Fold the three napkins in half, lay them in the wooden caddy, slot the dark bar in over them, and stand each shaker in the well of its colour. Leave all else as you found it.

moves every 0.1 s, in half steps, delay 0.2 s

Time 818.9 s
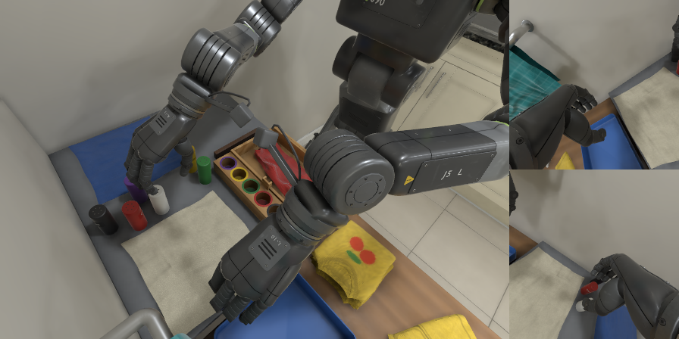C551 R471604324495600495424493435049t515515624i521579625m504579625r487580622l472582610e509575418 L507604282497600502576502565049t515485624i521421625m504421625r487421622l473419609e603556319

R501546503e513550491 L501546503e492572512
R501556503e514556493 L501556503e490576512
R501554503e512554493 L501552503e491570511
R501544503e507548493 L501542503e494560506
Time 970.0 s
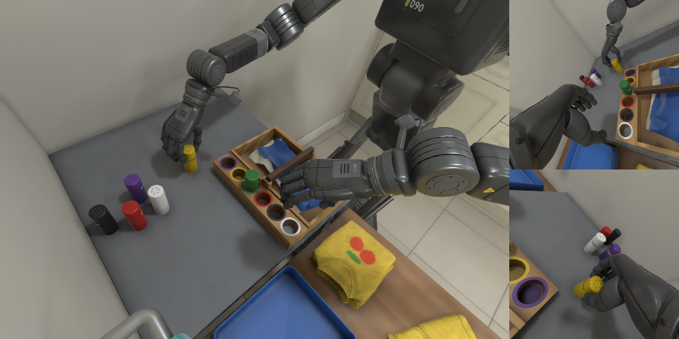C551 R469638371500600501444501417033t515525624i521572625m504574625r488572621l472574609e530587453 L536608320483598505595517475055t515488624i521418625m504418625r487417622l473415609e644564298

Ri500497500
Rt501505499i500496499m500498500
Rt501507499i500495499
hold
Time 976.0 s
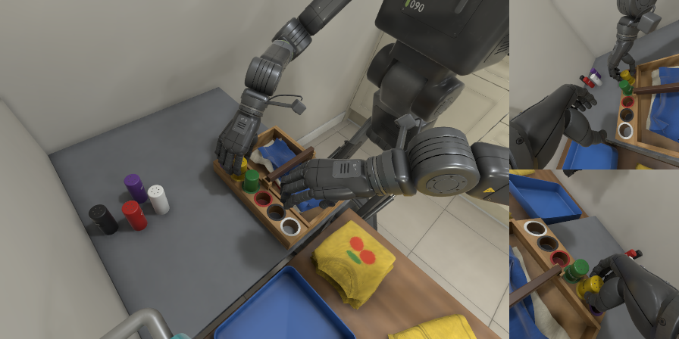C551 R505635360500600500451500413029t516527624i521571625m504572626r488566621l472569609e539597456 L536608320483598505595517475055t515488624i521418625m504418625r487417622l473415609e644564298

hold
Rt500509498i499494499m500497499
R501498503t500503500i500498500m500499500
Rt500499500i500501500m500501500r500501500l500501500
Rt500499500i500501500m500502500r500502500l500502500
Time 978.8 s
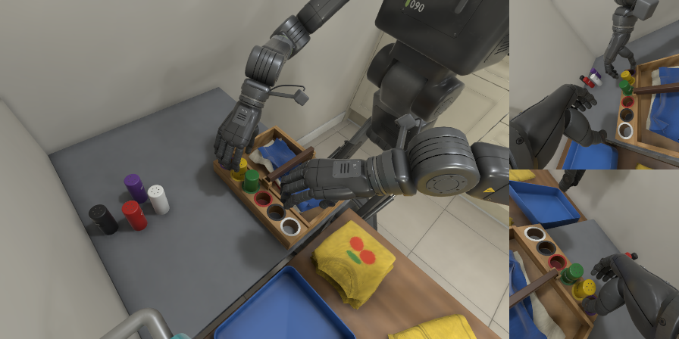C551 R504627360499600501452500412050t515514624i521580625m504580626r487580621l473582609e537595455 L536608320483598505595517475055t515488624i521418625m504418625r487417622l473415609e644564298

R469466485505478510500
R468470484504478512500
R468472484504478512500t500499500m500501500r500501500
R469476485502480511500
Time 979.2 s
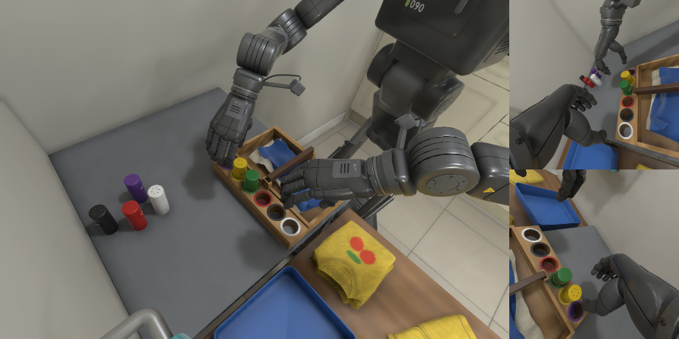C551 R499620357493600503463500407052t515513624i521581625m504581626r487581621l473583609e532589451 L536608320483598505595517475055t515488624i521418625m504418625r487417622l473415609e644564298

R469480485502480511500
R469484485501482510500
R470486488501482510500
R474488488502484508500
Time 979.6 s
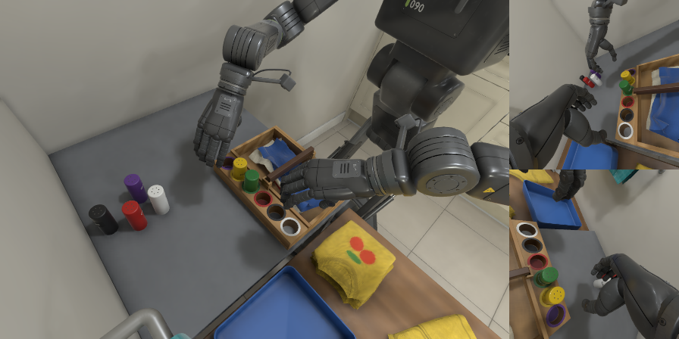C551 R492616353484599504477500403053t515513624i521581625m504581626r487582621l473583609e529583447 L536608320483598505595517475055t515488624i521418625m504418625r487417622l473415609e644564298

R478492490502486508500
R479494492500490507500
R483496496500492504500
R491496499
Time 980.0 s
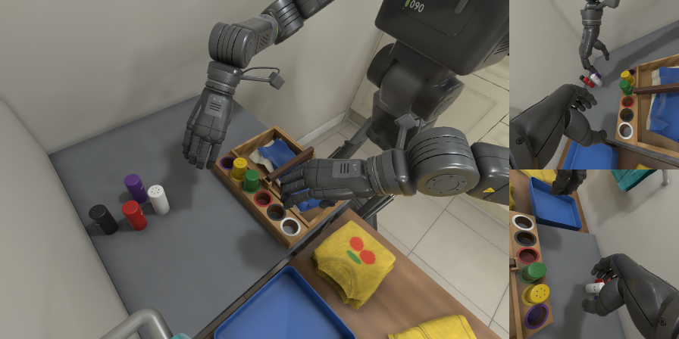C551 R486614350478597503488501401053t515512624i521581625m504581626r487582621l473583609e527579443 L536608320483598505595517475055t515488624i521418625m504418625r487417622l473415609e644564298

R497498501499498502500
hold
hold
hold
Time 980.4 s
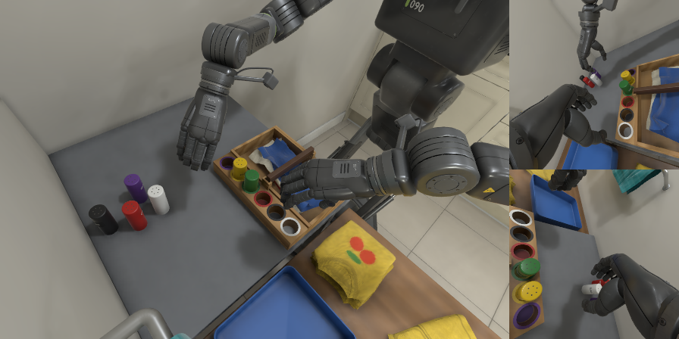C551 R484614349476597502492500400053t515512624i521581625m504581626r487582621l473583609e527577442 L536608320483598505595517475055t515488624i521418625m504418625r487417622l473415609e644564298

hold
R500498507 B500500501
R499498509500502500500 B500499503
R497496512 B501499505
R498496515500502500500 B501498507
R495498518500504500500 B501498508
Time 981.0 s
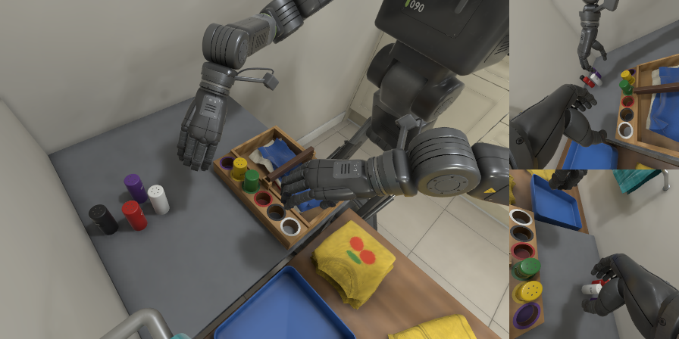C551 R484614349476597502492500400053t515512624i521581625m504581626r487582621l473583609e527578443 L537608320483598505595517476055t515488624i521418625m504418625r487417622l473415609e644564298

R494498520500506500500 B501498510
R494498525 B502497511
R494496525500504500500 B502497513
R491498530500506500500 B502497514
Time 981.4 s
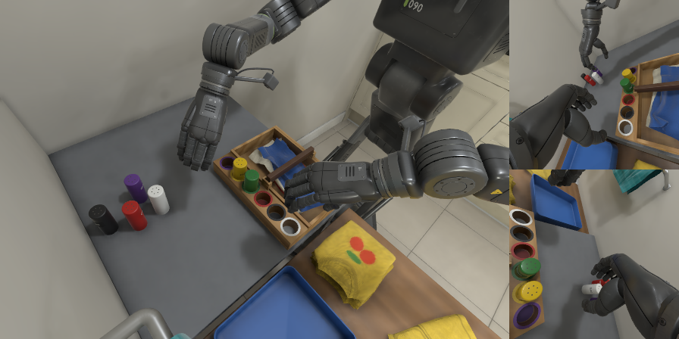C551 R484614349476597503492501400053t515512624i521581625m504581626r487582621l473583609e525578443 L538608318483598504596517478055t515488624i521418625m504418625r487417622l473415609e646564299

R491498532500508500500 B502496515
R493498533500508500500 B502496516
R489498536498508499500 B503496518
R490498538498508499500 B503495519
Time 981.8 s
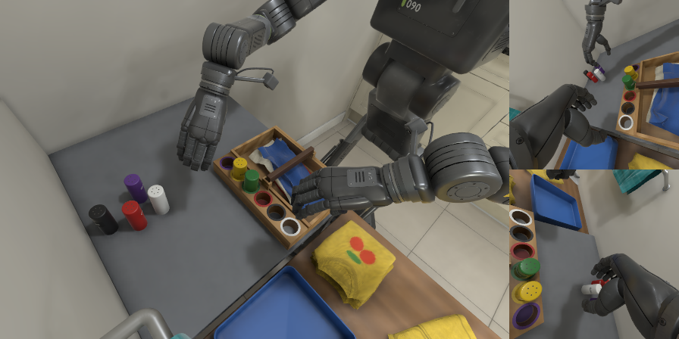C551 R484614349476597502492501400053t515512624i521581625m504581626r487582621l473583609e522580444 L541608316483598503597517482055t515488624i521418625m504418625r487417622l473415609e650564301

R489500540500510500500e490502534 B503495520
R487498542500510500500 B503495521
R487496542500510500500 B503495522
R488498545500510500500 B503494522
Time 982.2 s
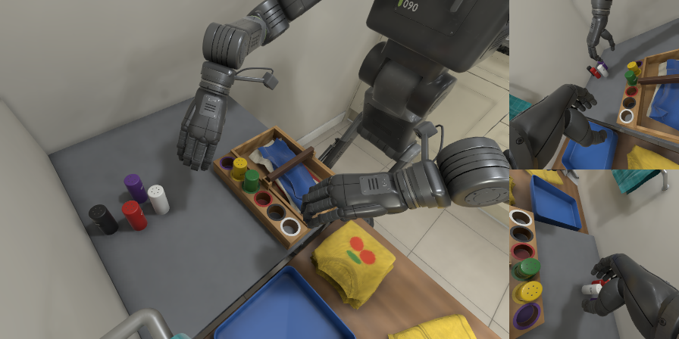C551 R484614349476597502492500400053t515512624i521581625m504581626r487582621l473583609e517581446 L546608312483598502598517488055t515488624i521418625m504418625r487417622l473415609e655564304

R488498545500510500500 B503494523
R487498546500510500500 B504495523
R487498546500510500500 B504495524
R487498546500510500500 B503494524
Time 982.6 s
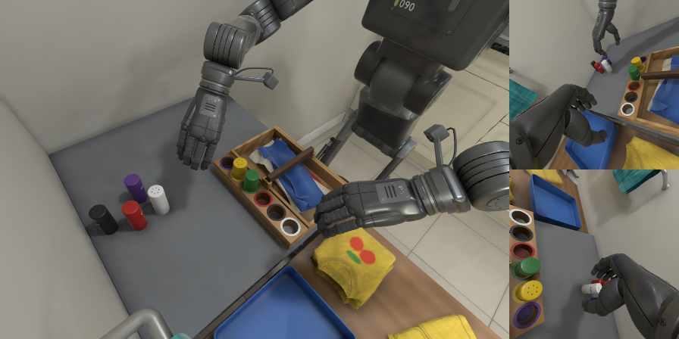C551 R484614349476597502492500400053t515512624i521581625m504581626r487582621l473583609e512583447 L551608309483598501598517494055t515488624i521418625m504418625r487417622l473415609e661564308

R487498546500510500500 B503494524
R486498548500512500500 B504494524
R486498548500512500500 B504494524
R485498545500510500500 B503494524
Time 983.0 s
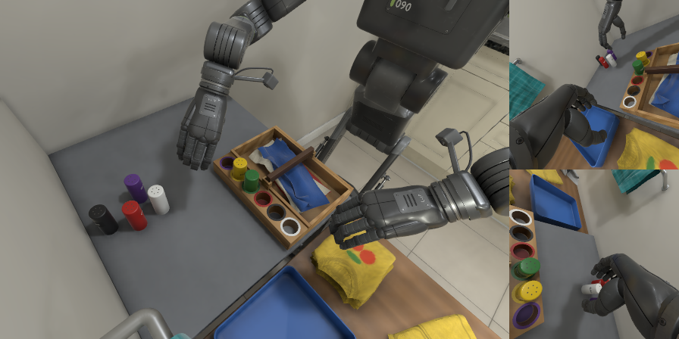C551 R484614350476597502492500400053t515512624i521581625m504581626r487582621l473583609e506584448 L557608305483598500598517501055t515488624i521418625m504418625r487417622l473415609e667564312

R486498548500510500500 B503494524
R489498547501510498500 B504494524
R488498545500510500500 B504495523
R487498542500510500500 B503495522
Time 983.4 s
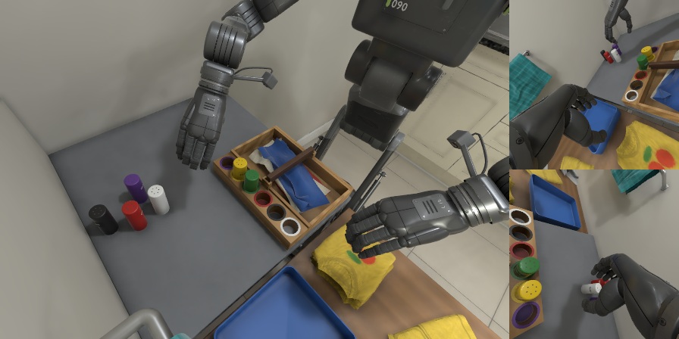C551 R483614350476597502492500400053t515512624i521581625m504581626r487582621l473583609e500585449 L563608302483598499598517509055t515488624i521418625m504418625r487417622l473415609e672564317

R489498540502510501500 B503495521
R490498541502510501500 B503495521
R490498538500508500500 B503495520
R489498536500508500500 B503495519
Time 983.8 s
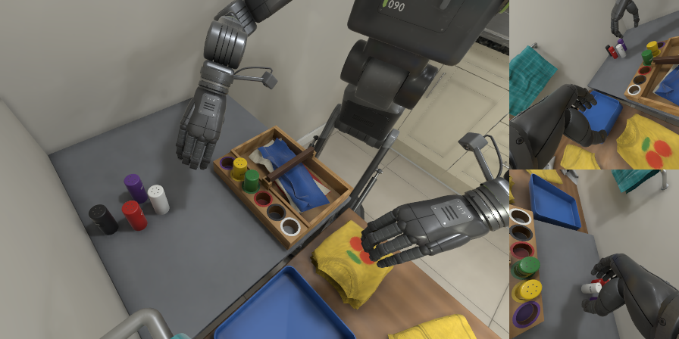C551 R483614350476597502492500400053t515512624i521581625m504581626r487582621l473583609e495585449 L569608299483598498597517515055t515488624i521418625m504418625r487417622l473415609e677564322

R488498533500508500500 B502496517
R491498532500508500500 B502496516
R492498531500506500500 B502496515
R494496527500506500500 B502497514
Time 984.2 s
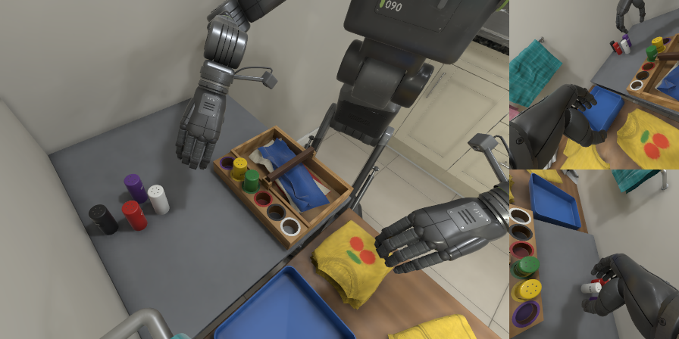C551 R483614350475597502492500400053t515512624i521581625m504581626r487582621l473583609e491585449 L574608298483599496596517521055t515488624i521418625m504418625r487417622l473415609e681564326

R494500525501506498500 B502497513
R496498521500506500500 B502497511
R495498518 B501498509
R496498517500502500500 B501498508
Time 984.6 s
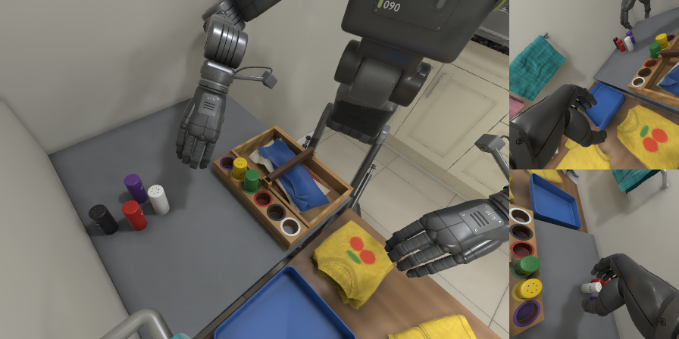C551 R483614350476597502492500400053t515512624i521581625m504581626r487582621l473583609e487584449 L578608296483598496595517525055t515488624i521418625m504418625r487417622l473415609e683564329

R499496513500502500500 B501498506
R498498511 B501499504
R497500508500502500500 B500500503
hold
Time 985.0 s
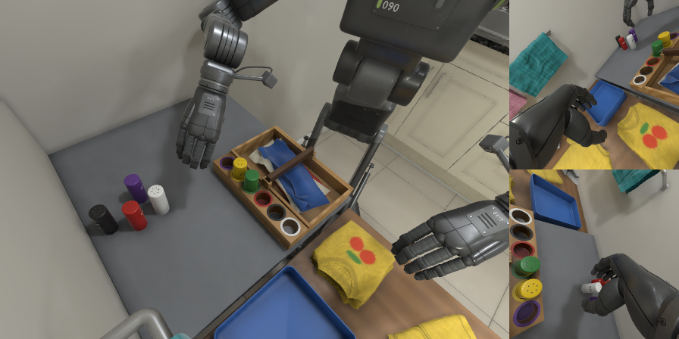C551 R483613350476597502492500400053t515512624i521581625m504581626r487582621l473583609e485584449 L581608296483598495595517528055t515488624i521418625m504418625r487417622l473415609e685564331

hold
hold
hold
R493496496499498502500
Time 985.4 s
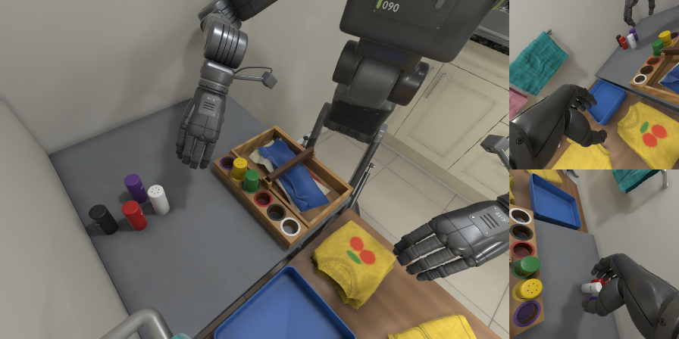C551 R483614350476597502491500400053t515512624i521581625m504581626r487582621l473583609e485584449 L581608296483598495594517528055t515488624i521418625m504418625r487417622l473415609e685564332

R485492490500498504500
R478492486501496506500
R475492484500494507500
R470492481500492507500
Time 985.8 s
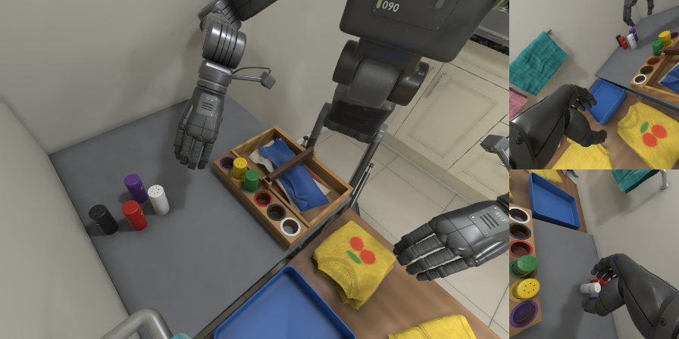C551 R482613349475597502492500400053t515512624i521581625m504581626r487582621l473583609e485584448 L581608296483599495594517528055t515488624i521418625m504418625r487417622l473415609e685564332

R465490477499492509500
R458490476501490510500
R457490475500488512500
R452490474499486513500
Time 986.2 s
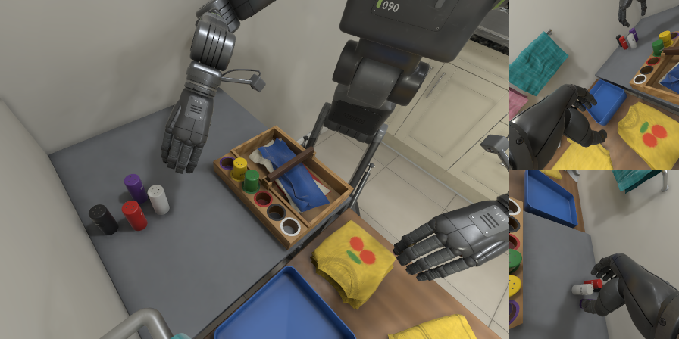C551 R475612345470595501497500400053t515512624i521581625m504581626r487582621l473583609e484582445 L581608296483599495594517528055t515488624i521418625m504418625r487417622l473415609e685564332

R449488472499484513500
R446488473499482513500
R445488472497482512500
R445490474496482514500
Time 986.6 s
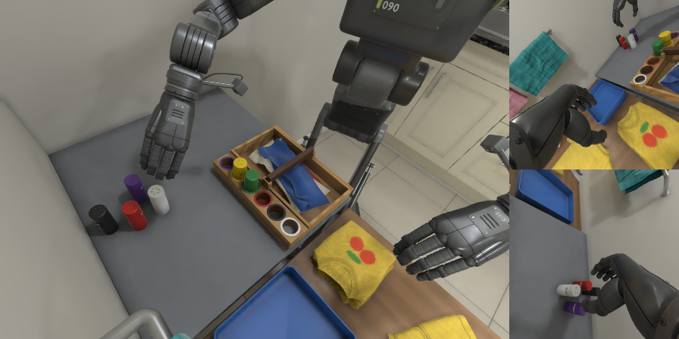C551 R465611339462592498506500400053t515512624i521581625m504581626r487582621l473583609e483579441 L581608296483599495594517528055t515488624i521418625m504418625r487417622l473415609e685564332

R445490474496480514500
R444490476498478515500
R445488479497478512500
R446490480495476511500
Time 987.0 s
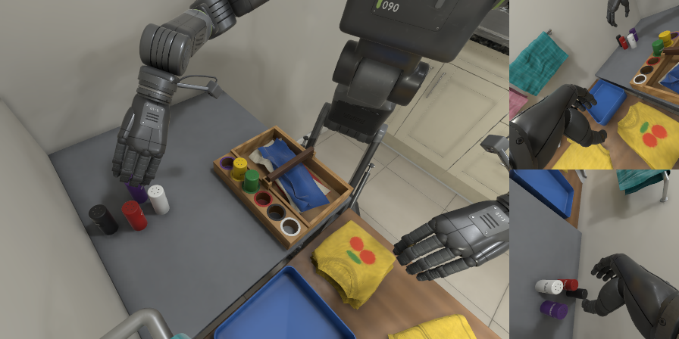C551 R454609333454589491519500402053t515512624i521581625m504581626r487582621l473583609e482576437 L581608296483599495594517528055t515488624i521418625m504418625r487417622l473415609e685564332

R450490482495476511500
R452492486494478513500
R455492488495480511500
R462492490496480510500
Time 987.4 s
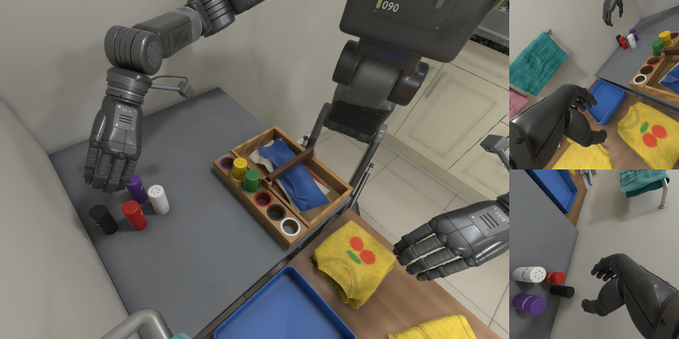C551 R443607328450584481535500406053t515512624i521581625m504581626r487582621l473583609e481573432 L581608296483599495594517528055t515488624i521418625m504418625r487417622l473415609e685564332

R466492490496482507500
R471494493496484507500
R477494495497488505500
R488496497500492504500
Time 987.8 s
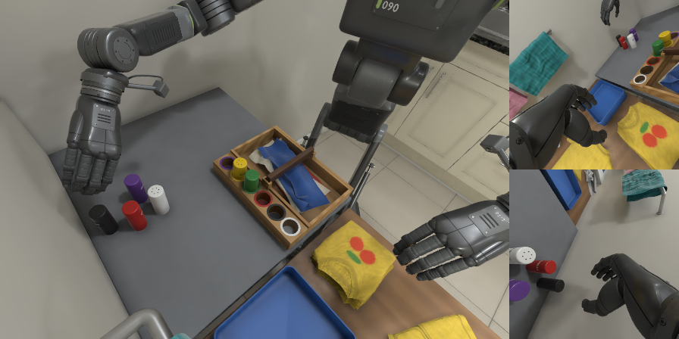C551 R434606326448581472547500412053t515512624i521581625m504581626r487582621l473583609e481570427 L581608296483599495594517528055t515488624i521418625m504418625r487417622l473415609e685564332

R497496501
hold
hold
hold
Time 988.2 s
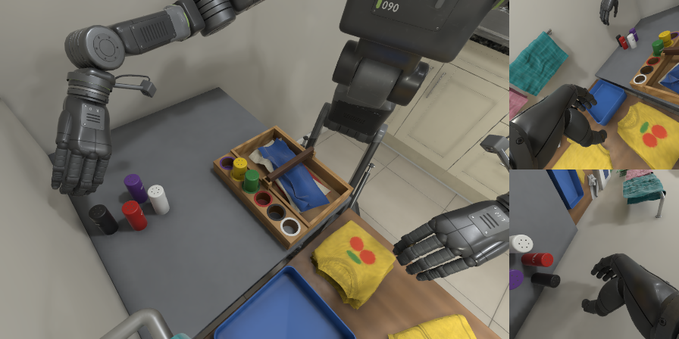C551 R431605324448579468553500415053t515512624i521581625m504581626r487582621l473583609e482569425 L581608296483599495594517528055t515488624i521418625m504418625r487417622l473415609e685564332

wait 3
R504496500
hold
hold
R501498503
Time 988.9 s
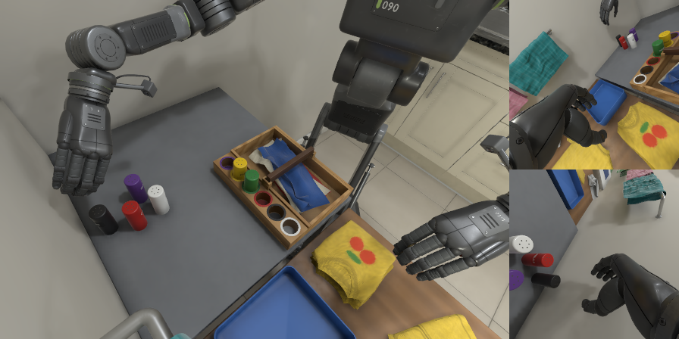C551 R431605324448579468552500415053t515512624i521581625m504581626r487582621l473583609e482569425 L581608296483599495594517528055t515488624i521418625m504418625r487417622l473415609e685564332

hold
R502500501
R502506501e503512495 L502496501e498504499
R502514501e506524494 Le499510497
R502522501e507532493 Le499514497
R502524501e506536494 L501496503e500518496
